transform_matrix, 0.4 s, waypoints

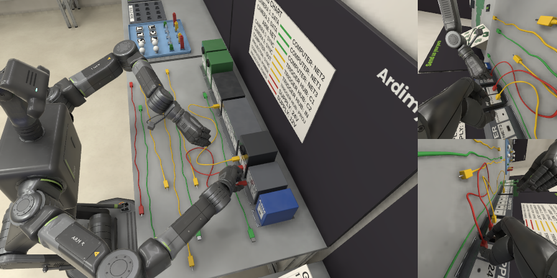R 656 -186 932, 71 1 -70, -2 100 -1, 3, tips 17 34 124, 16 59 125, 7 45 63, -10 43 56, -22 42 51. L 569 -17 1009, 71 10 -70, -14 99 0, 10, tips 15 -29 124, 15 -65 125, 6 -43 74, -10 -41 66, -22 -39 60. Base. Camera 430 -623 1777, 15 61 -78, 97 -23 0
right matrix: -0.703 -0.023 0.710 0.656 -0.020 1.000 0.012 -0.186 -0.710 -0.005 -0.704 0.932; gripper: 0.003; thumb: 0.017 0.034 0.124; index: 0.016 0.059 0.125; middle: 0.007 0.045 0.063; ring: -0.010 0.043 0.056; little: -0.022 0.042 0.051
left matrix: -0.695 -0.137 0.705 0.569 -0.095 0.991 0.099 -0.017 -0.712 0.002 -0.702 1.009; gripper: 0.010; thumb: 0.015 -0.029 0.124; index: 0.015 -0.065 0.125; middle: 0.006 -0.043 0.074; ring: -0.010 -0.041 0.066; little: -0.022 -0.039 0.060
base: 0.000 0.000 0.000

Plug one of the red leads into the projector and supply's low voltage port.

right matrix: -0.697 -0.109 0.709 0.662 -0.081 0.994 0.074 -0.190 -0.713 -0.006 -0.701 0.932; gripper: 0.000; thumb: 0.019 0.067 0.108; index: 0.022 0.027 0.109; ring: -0.010 0.043 0.057; little: -0.021 0.041 0.051
left matrix: -0.696 -0.137 0.705 0.570 -0.095 0.991 0.098 -0.017 -0.712 0.002 -0.703 1.008; thumb: 0.015 -0.029 0.125; little: -0.021 -0.039 0.060
